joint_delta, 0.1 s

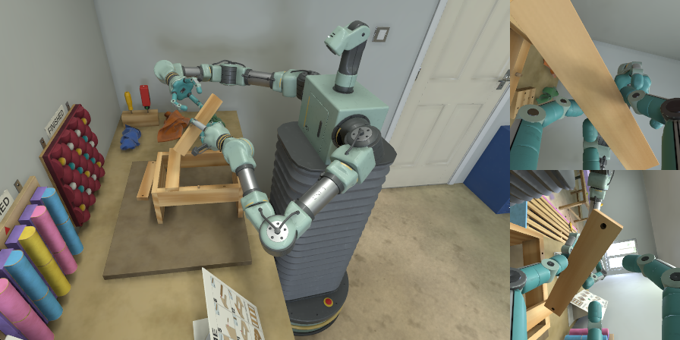R joints 82 43 -71 65 -58 118 102, 502 -171 410, -41 90 -13, 57 36 73, 72, tips 0 -44 147, 38 22 146, -38 22 146. L joints 62 30 -65 123 -149 39 63, 491 -100 347, 39 -91 -14, 66 17 73, 37, tips 0 40 146, 13 -14 142, -13 -14 142. Torso joints 427. Base. Camera 555 828 900, -22 -75 -63, -97 24 6

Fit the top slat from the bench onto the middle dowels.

R561484448461373553400492t500505500i497499500m503498500 L632523408542538632474485t500469489i504520497m495519497 B500500500
